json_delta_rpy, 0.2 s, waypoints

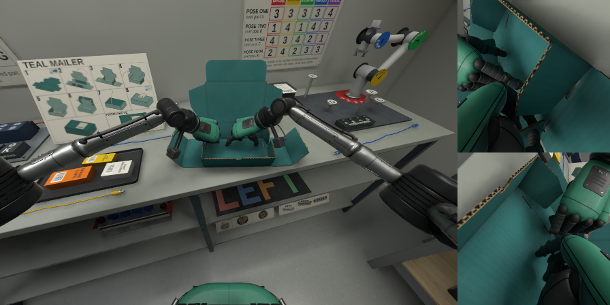R 600 -46 14, 33 2 -95, 0 100 2, 71, tips 14 -14 121, 15 101 125, 6 43 74, -10 40 65, -21 39 59. L 607 83 25, 58 18 -80, -2 98 21, 0, tips 16 -35 106, 19 -50 107, 7 -45 64, -10 -42 55, -22 -41 52. Base. Head 0 36. Camera 156 0 415, 70 0 -71, 0 -100 0

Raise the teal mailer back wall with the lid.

{"right": {"position": {"x": 0.0, "y": -0.9, "z": -20.3}, "rotation": {"roll": -0.9, "pitch": 1.4, "yaw": 0.4}, "grip": 0.58, "thumb": {"thumb_x": 4.7, "thumb_y": 5.8, "thumb_z": 1.6}, "index": {"index_x": 5.1, "index_y": -9.0, "index_z": 2.6}, "middle": {"middle_x": 0.0, "middle_y": -0.3, "middle_z": -0.2}, "ring": {"ring_x": 0.0, "ring_y": 0.0, "ring_z": 0.1}, "little": {"little_x": 0.1, "little_y": 0.2, "little_z": -0.3}}, "left": {"position": {"x": -2.0, "y": 1.0, "z": -17.4}, "rotation": {"roll": 0.0, "pitch": 0.5, "yaw": 0.0}, "thumb": {"thumb_x": 3.9, "thumb_y": -18.6, "thumb_z": -11.2}, "index": {"index_x": 2.8, "index_y": 12.5, "index_z": -9.8}, "middle": {"middle_x": 0.0, "middle_y": 0.4, "middle_z": -1.2}, "ring": {"ring_x": -1.0, "ring_y": -1.4, "ring_z": 0.8}, "little": {"little_x": 0.2, "little_y": -0.7, "little_z": -0.6}}, "base": {"forward": 0.1, "left": -0.1, "turn_left": 0.0}}
